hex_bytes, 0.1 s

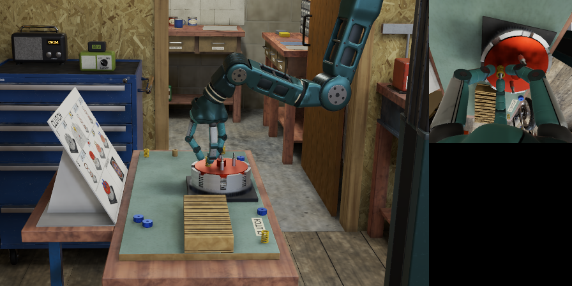R -7 483 1575, 0 100 -1, 96 0 -27, 23, tips 0 -20 152, 17 10 152, -18 10 153. Base. Camera 597, 0 27 96, 100 -2 0

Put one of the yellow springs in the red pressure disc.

7F78057AF800800800D66800800800800800800800800800800800800
